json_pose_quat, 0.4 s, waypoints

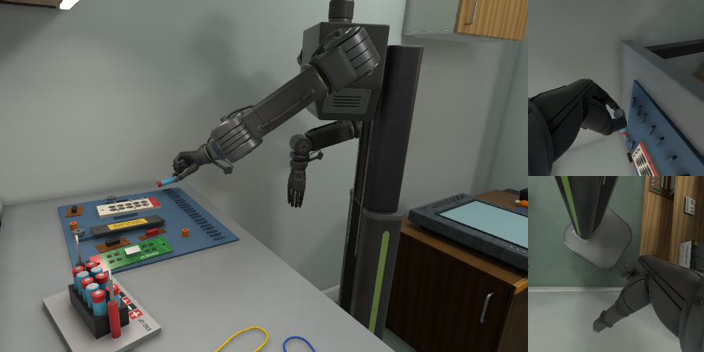R 87 -251 804, -5 -60 -80, 10 79 -60, 81, tips 13 -10 103, 18 89 104, 3 90 105, -11 90 102, -24 88 86. L 517 -84 915, 67 41 -62, -53 85 0, 5, tips 13 -28 104, 13 -53 105, 6 -37 57, -8 -33 51, -18 -33 46. Base. Camera 302 1015 1285, -6 -95 -31, -100 5 3
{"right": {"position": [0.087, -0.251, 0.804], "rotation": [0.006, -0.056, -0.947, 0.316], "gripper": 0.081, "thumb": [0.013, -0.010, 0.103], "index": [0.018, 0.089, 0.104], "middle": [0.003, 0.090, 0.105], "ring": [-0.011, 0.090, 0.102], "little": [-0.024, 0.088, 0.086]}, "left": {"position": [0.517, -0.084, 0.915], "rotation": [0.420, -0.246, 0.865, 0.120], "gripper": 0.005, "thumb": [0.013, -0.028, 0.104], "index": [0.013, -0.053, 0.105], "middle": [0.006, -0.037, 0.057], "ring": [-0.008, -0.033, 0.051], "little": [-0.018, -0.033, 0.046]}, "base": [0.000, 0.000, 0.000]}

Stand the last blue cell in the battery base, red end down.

{"right": {"position": [0.087, -0.250, 0.804]}, "left": {"position": [0.518, 0.025, 0.961], "rotation": [0.290, -0.344, 0.886, 0.111], "gripper": 0.000, "thumb": [0.014, -0.041, 0.100], "index": [0.015, -0.041, 0.101], "middle": [0.006, -0.038, 0.053], "ring": [-0.008, -0.035, 0.048], "little": [-0.018, -0.035, 0.043]}}
